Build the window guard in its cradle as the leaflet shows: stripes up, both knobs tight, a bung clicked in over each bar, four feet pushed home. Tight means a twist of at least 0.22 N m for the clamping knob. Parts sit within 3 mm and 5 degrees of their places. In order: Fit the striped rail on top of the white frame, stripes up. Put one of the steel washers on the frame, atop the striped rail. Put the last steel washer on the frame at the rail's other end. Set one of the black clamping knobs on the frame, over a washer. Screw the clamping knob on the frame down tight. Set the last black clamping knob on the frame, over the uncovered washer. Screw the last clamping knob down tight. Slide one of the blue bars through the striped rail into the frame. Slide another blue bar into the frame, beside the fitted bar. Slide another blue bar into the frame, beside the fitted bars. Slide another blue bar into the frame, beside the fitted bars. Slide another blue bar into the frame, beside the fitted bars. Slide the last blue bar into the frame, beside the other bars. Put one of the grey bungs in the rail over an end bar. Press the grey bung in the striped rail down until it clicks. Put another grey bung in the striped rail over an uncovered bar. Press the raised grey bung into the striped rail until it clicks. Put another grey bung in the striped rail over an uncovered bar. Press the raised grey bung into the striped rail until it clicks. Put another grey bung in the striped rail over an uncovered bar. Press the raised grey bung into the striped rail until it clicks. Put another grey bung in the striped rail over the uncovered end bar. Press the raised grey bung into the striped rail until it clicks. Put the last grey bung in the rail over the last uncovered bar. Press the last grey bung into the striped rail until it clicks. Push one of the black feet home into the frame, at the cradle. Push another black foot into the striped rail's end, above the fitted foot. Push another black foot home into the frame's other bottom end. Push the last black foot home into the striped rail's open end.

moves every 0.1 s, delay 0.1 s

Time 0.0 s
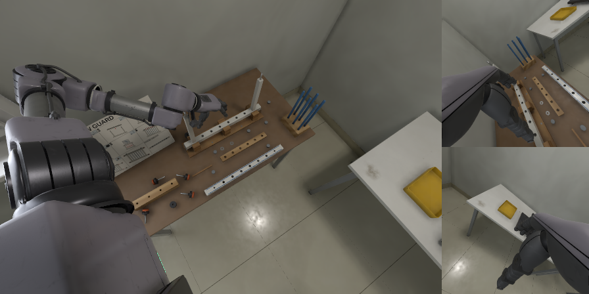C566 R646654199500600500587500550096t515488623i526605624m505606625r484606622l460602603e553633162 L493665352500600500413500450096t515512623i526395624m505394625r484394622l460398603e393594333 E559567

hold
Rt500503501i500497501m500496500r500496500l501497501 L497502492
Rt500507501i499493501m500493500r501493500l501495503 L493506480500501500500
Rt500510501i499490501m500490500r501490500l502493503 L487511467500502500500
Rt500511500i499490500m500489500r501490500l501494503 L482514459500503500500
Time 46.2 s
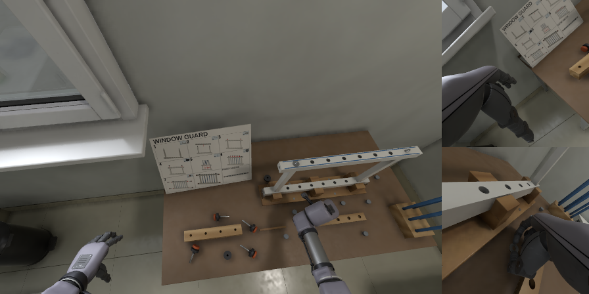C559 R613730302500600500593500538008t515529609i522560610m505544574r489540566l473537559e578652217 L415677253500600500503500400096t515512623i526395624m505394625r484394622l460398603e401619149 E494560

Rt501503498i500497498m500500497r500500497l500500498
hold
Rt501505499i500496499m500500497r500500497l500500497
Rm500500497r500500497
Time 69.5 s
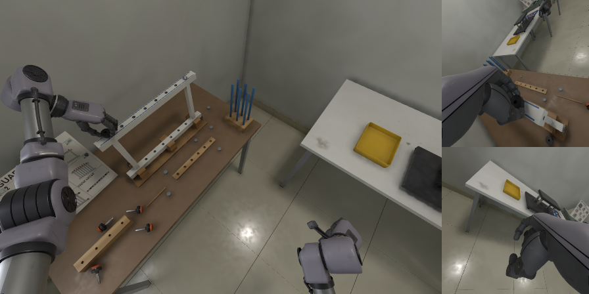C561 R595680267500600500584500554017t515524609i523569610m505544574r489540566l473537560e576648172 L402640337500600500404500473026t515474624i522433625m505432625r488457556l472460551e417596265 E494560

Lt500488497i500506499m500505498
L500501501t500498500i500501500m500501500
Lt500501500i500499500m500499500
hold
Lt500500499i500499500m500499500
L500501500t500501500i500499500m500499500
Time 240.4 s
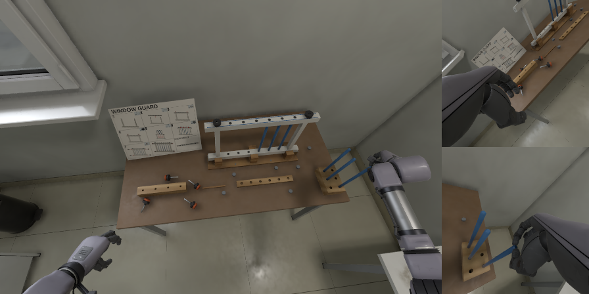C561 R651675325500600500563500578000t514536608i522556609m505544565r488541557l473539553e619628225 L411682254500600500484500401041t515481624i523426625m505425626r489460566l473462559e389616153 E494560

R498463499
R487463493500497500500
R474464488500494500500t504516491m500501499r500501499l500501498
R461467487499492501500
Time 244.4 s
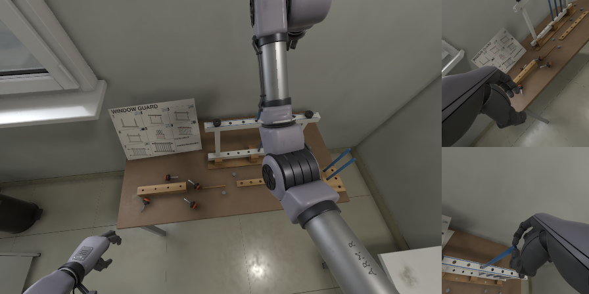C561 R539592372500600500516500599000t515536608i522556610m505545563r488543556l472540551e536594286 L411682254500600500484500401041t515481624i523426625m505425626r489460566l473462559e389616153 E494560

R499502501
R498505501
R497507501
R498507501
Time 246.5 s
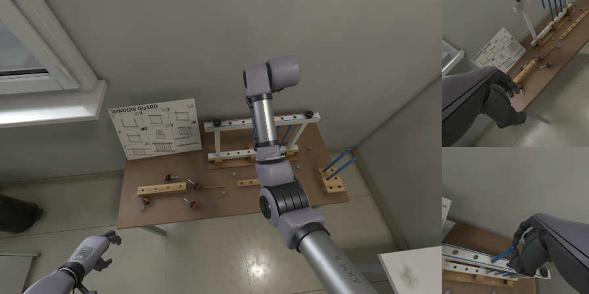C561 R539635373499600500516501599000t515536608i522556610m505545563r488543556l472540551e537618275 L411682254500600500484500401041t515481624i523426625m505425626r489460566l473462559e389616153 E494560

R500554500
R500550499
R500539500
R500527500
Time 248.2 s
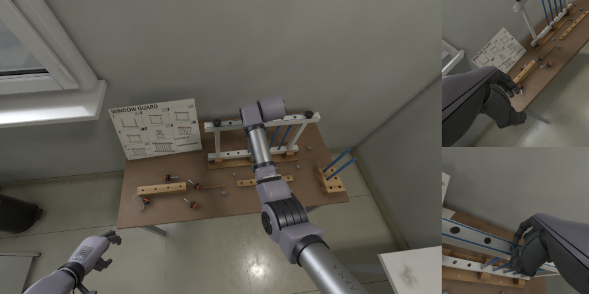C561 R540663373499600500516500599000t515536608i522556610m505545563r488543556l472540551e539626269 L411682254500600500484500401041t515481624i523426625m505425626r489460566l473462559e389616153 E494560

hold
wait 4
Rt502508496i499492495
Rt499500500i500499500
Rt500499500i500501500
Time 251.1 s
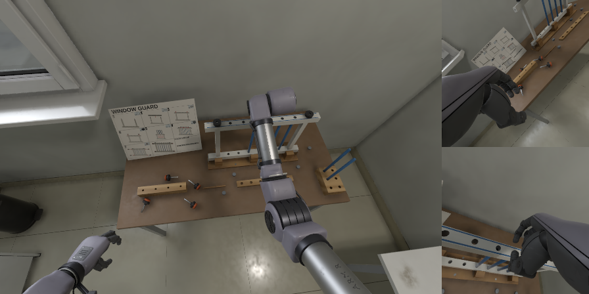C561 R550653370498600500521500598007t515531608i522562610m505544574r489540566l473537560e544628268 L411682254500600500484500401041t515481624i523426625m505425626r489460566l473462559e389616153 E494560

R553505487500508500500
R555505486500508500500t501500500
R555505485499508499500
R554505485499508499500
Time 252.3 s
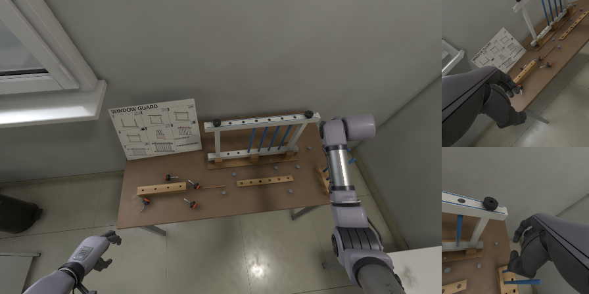C561 R614665352499600500553500585008t516531608i522562610m505544574r489540566l473537560e588636253 L411682254500600500484500401041t515481624i523426625m505425626r489460566l473462559e389616153 E494560

R553512489500509500500
R548510490500508500500
R539508492500506499500
R527507494500505499500
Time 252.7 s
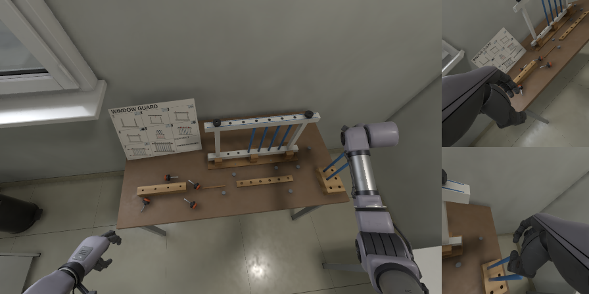C561 R634669347500600500561500579008t516531608i522562610m505544574r489540566l473537560e598633249 L411682254500600500484500401041t515481624i523426625m505425626r489460566l473462559e389616153 E494560

R512504497
R504501499
hold
hold
hold
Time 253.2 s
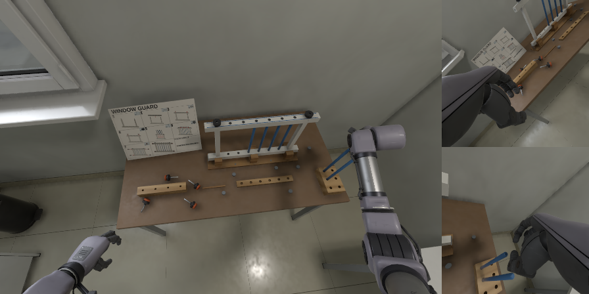C561 R637670346500600500563500577008t516531608i522562610m505544574r489540566l473537560e600632249 L411682254500600500484500401041t515481624i523426625m505425626r489460566l473462559e389616153 E494560

R500509500
R501517500
R501522499
R501519500
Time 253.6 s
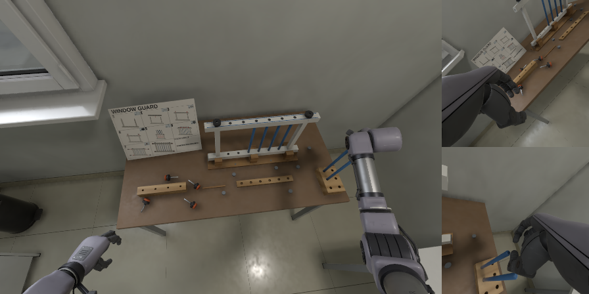C561 R637676346500600500563500577008t516531608i522562610m505544574r489540566l473537560e598633249 L411682254500600500484500401041t515481624i523426625m505425626r489460566l473462559e389616153 E494560

R500515500
R499510500
R500505500
hold
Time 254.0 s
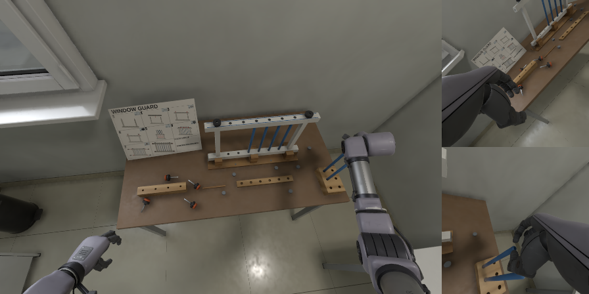C561 R637680346500600500563500577008t516531608i522562610m505544574r489540566l473537560e597634249 L411682254500600500484500401041t515481624i523426625m505425626r489460566l473462559e389616153 E494560

hold
R500500500t500502500i500498500
Rt500505500i500495500
Ri500494500
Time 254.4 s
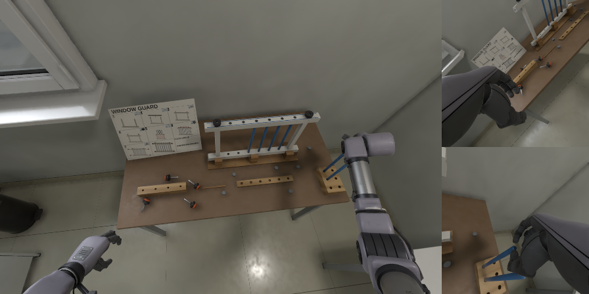C561 R637680346500600500563500577003t516533608i522559610m505544574r489540566l473537560e597634249 L411682254500600500484500401041t515481624i523426625m505425626r489460566l473462559e389616153 E494560

Ri500494500
Rt500498500i500499499
Rt501504497i500494496m500500499r500500499l500500499
Rt501511494i499490493m500500497r500500497l500500497
Rt502516492i499486491
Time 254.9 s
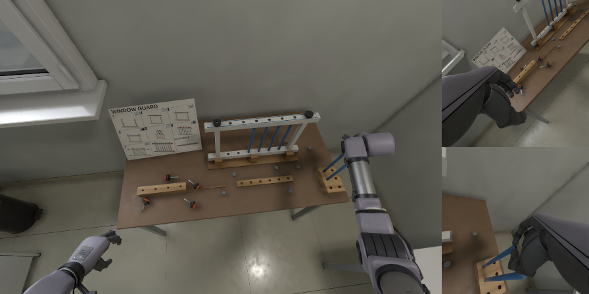C561 R637680346500600500563500577000t516534608i522556609m505544573r489540565l473537558e597634249 L411682254500600500484500401041t515481624i523426625m505425626r489460566l473462559e389616153 E494560

Rm500500497r500500497
Rt504516492i499486491m500500497r500500497l500500498
Rt503514493i499487492m500500497l500500498
Rt502509496i499491495m500500497r500500497l500500498
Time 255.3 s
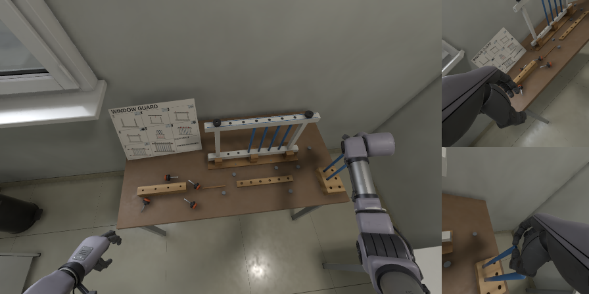C561 R637680346500600500563500577000t514535608i522556609m505544569r489540561l473537556e597634249 L411682254500600500484500401041t515481624i523426625m505425626r489460566l473462559e389616153 E494560

Rt502507497i499493497m500500497r500501497l500500498
Rm500500497l500501498
Rm500500497r500501498l500501498
R500494499m500500497r500501498l500501498
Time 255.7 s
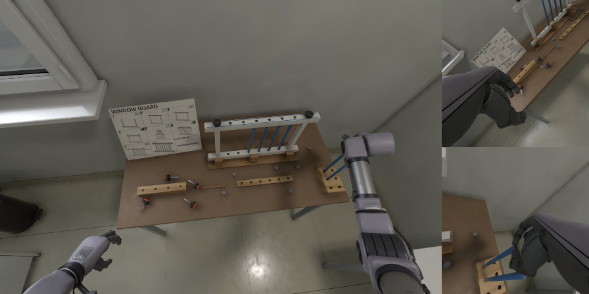C561 R637680346500600500563500577000t514535608i522556610m505544566r488541558l473538553e597634249 L411682254500600500484500401041t515481624i523426625m505425626r489460566l473462559e389616153 E494560

R500483500i500492496m500501498
R500471500t502509496i499491495m500501498r500501499l500501499
R500465501t503509496r500501499
R498462500500498500500t503511495i499490494l500501499
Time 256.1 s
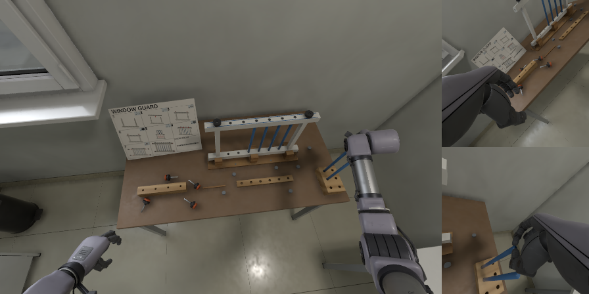C561 R637670346500600500563499577000t515535608i522555610m505545563r488542556l472539551e600632249 L411682254500600500484500401041t515481624i523426625m505425626r489460566l473462559e389616153 E494560

R493458500499495501500t503513494i499488493l500501499
R484454501499492501500t503514493i499487491
R475455501500490500500t504516492i499485490
R466456501500490500500t504517491i499484489
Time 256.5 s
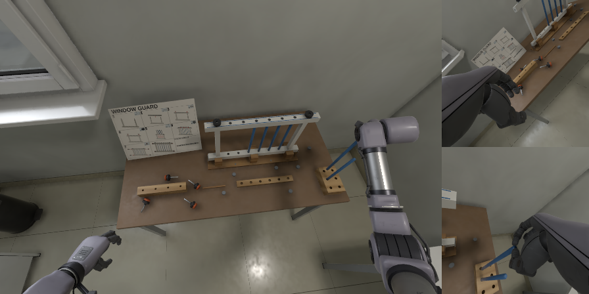C561 R632653347500600500556500583000t515535608i522556610m505545562r488543556l472540551e603630249 L411682254500600500484500401041t515481624i523426625m505425626r489460566l473462559e389616153 E494560

R461460502499490500500
R459462504499490501500
R458464504500490501500i499483488
R457464504500491500500
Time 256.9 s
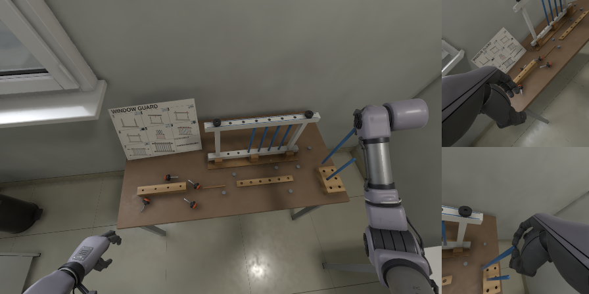C561 R618639347500600500545500589000t514536609i522556611m505545562r488543556l472540551e597629255 L411682254500600500484500401041t515481624i523426625m505425626r489460566l473462559e389616153 E494560

R455464505500491500500
R456465507499491501500
R457464507499491501500
R458463508499491500500
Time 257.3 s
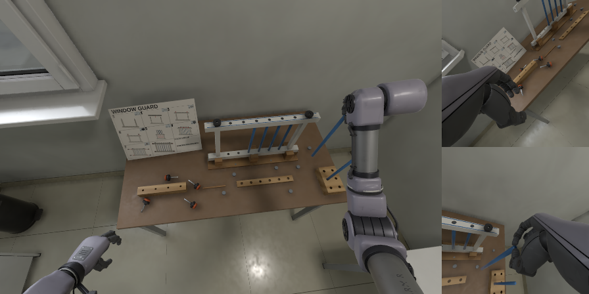C561 R598622350500600500532500595000t514536609i522556611m505545562r488543556l472540551e584627266 L411682254500600500484500401041t515481624i523426625m505425626r489460566l473462559e389616153 E494560

R459463510500492500500
R460463511500492500500
R460461512500492500500
R461462513500492500500
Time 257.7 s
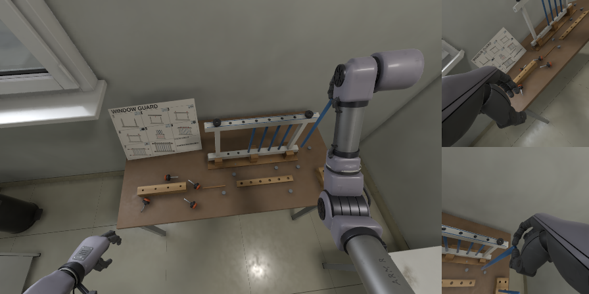C561 R581607354500600500521500598000t514536609i522556611m505545562r488543556l472540551e569618277 L411682254500600500484500401041t515481624i523426625m505425626r489460566l473462559e389616153 E494560

R460461514499492500500
R461464514499493500500
R459464515500493500500
R457467516501492500500
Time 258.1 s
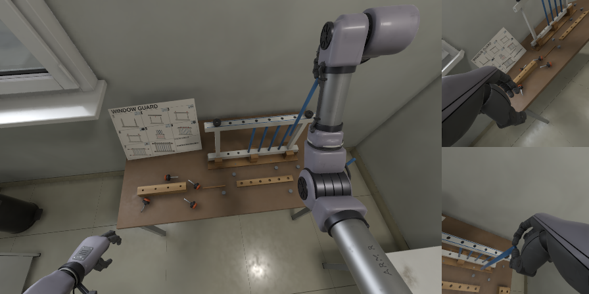C561 R565592360500600499511501599000t514536609i522556611m505545562r488543556l472540551e555604286 L411682254500600500484500401041t515481624i523426625m505425626r489460566l473462559e389616153 E494560

R455470516501492500500
R453477516500493500500
R449484515500494501500
R449493513500494501500
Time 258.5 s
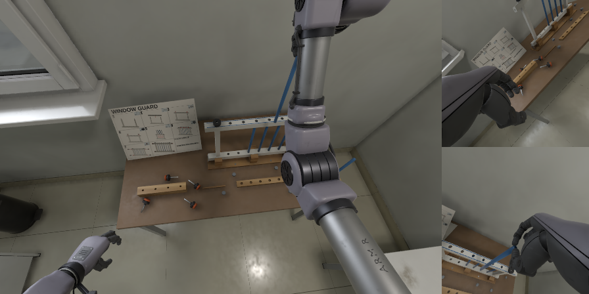C561 R549583366500600499501501600000t514536609i522556611m505545562r488543556l472540551e542592288 L411682254500600500484500401041t515481624i523426625m505425626r489460566l473462559e389616153 E494560

R452502510501494500500
R459511508501494500500
R468518506501495500500
R479521504500496500500
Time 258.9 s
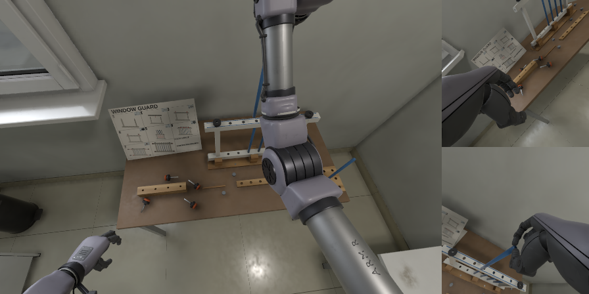C561 R529585371500600500492500600000t514536609i522556611m505545562r488543556l472540551e533590287 L411682254500600500484500401041t515481624i523426625m505425626r489460566l473462559e389616153 E494560

R489520502
R495514500
R498506500500499501500
hold
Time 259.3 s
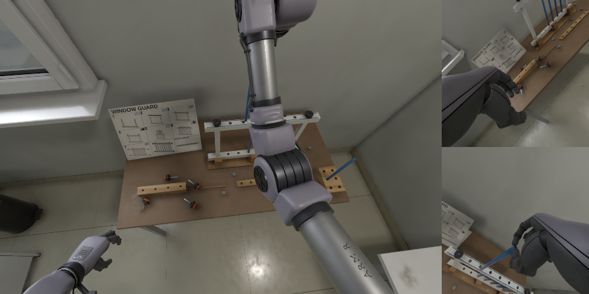C561 R525591371500600500490500600000t514536609i522556611m505545562r488543556l472540551e531593285 L411682254500600500484500401041t515481624i523426625m505425626r489460566l473462559e389616153 E494560

R501500500500500500500t506517491
hold
hold
hold
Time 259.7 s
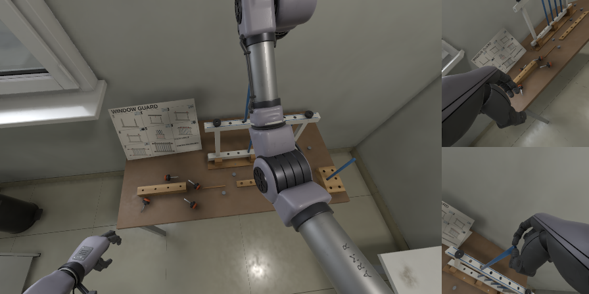C561 R526591371500600500490500600000t516536609i522556611m505545562r488543556l472540551e531593285 L411682254500600500484500401041t515481624i523426625m505425626r489460566l473462559e389616153 E494560

hold
hold
hold
R499501502
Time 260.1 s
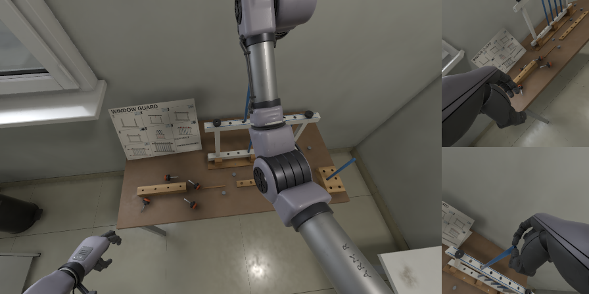C561 R526591371500600500490500600000t516536609i522556611m505545562r488543556l472540551e531593285 L411682254500600500484500401041t515481624i523426625m505425626r489460566l473462559e389616153 E494560

R498503503
R498504503
R498504502
R498505502
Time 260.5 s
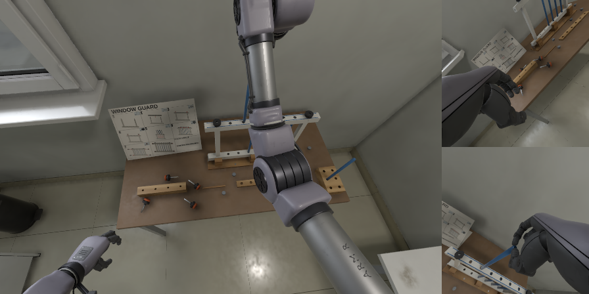C561 R525593372500600500490500600000t516536609i522556611m505545562r488543556l472540551e531593285 L411682254500600500484500401041t515481624i523426625m505425626r489460566l473462559e389616153 E494560

R499505501
R500506501
R500505500
R500503500
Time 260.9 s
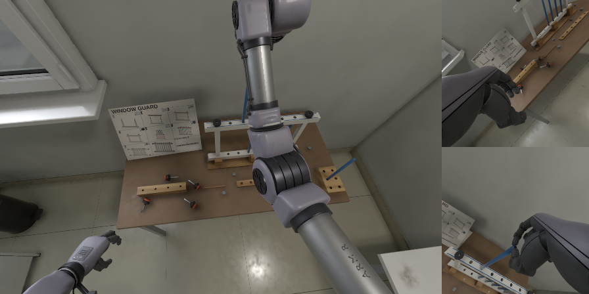C561 R525595373500600500490500599000t516536609i522556611m505545562r488543556l472540551e531594285 L411682254500600500484500401041t515481624i523426625m505425626r489460566l473462559e389616153 E494560

hold
hold
R502508498501500501500
R504518497
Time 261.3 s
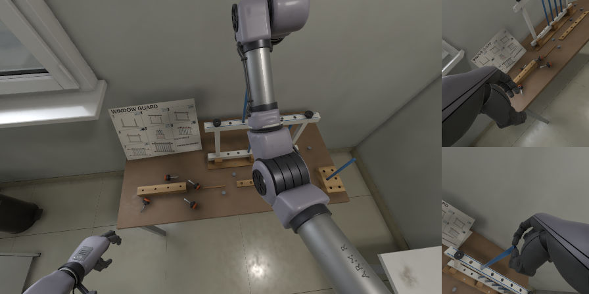C561 R525596372500600500490500599000t516536609i522556611m505545562r488543556l472540551e531596284 L411682254500600500484500401041t515481624i523426625m505425626r489460566l473462559e389616153 E494560

R503532497501500501500
R501541499
R500551499
R500555500
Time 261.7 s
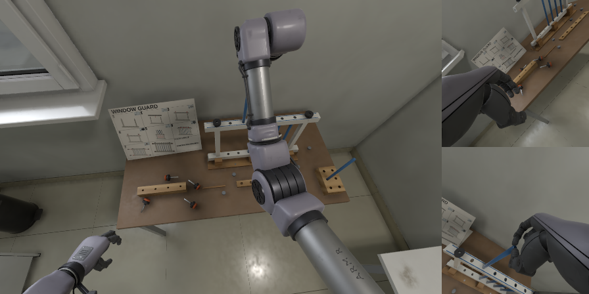C561 R526612372499600501490499599000t516536609i522556611m505545562r488543556l472540551e531607279 L411682254500600500484500401041t515481624i523426625m505425626r489460566l473462559e389616153 E494560

R500556500
R500555500
R500555500
R500556500
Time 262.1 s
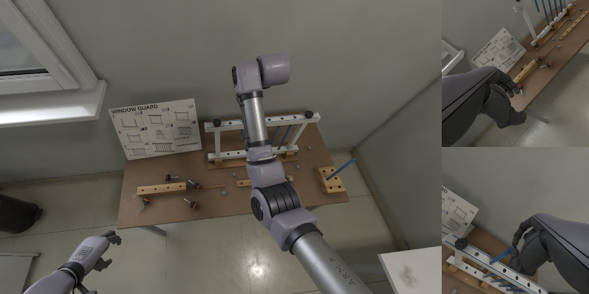C561 R526632372499600501490499599000t516536609i522556611m505545562r488543556l472540551e532618273 L411682254500600500484500401041t515481624i523426625m505425626r489460566l473462559e389616153 E494560

R500555500
R500550500
R500539500
R500526500
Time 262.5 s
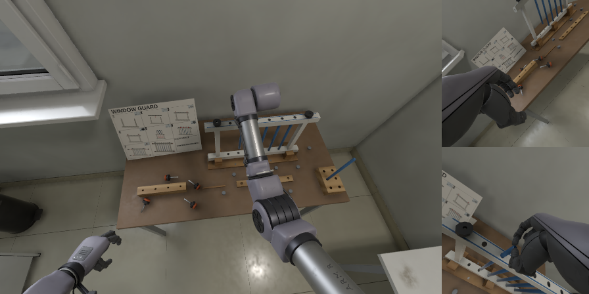C561 R526654372499600501490499599000t516536609i522556611m505545562r488543556l472540551e534624269 L411682254500600500484500401041t515481624i523426625m505425626r489460566l473462559e389616153 E494560

R500513500
hold
hold
hold
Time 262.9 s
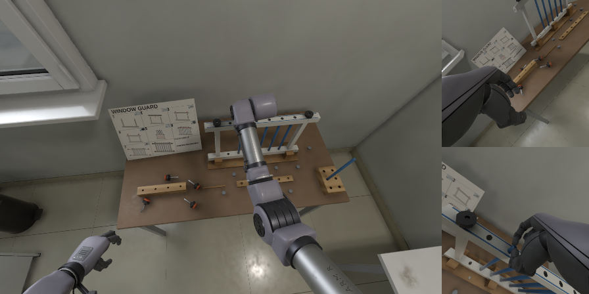C561 R526659372499600501490499599000t516536609i522556611m505545562r488543556l472540551e534625268 L411682254500600500484500401041t515481624i523426625m505425626r489460566l473462559e389616153 E494560

hold
R500503500
R500505500501500500500
R501507499
R500506499
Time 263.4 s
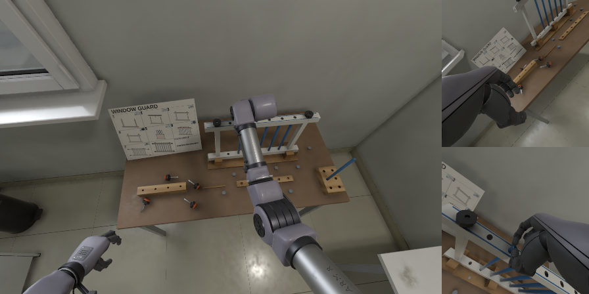C561 R526661371499600502490498599000t516536609i522556611m505545562r488543556l472540551e534626267 L411682254500600500484500401041t515481624i523426625m505425626r489460566l473462559e389616153 E494560

R500506500
R500505501
hold
R500501500
